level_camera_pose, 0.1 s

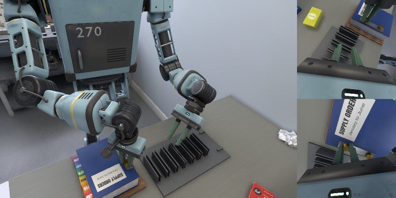R -38 570 387, -1 100 0, -92 -1 39, 19. L 131 537 465, -48 71 -52, -73 0 68, 30. Base. Camera 1385, 4 61 80, 100 -7 0
R490643347499600500408499539019 L533634366452571448427500568030 B500500500

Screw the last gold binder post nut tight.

R491643347500600500440500580000
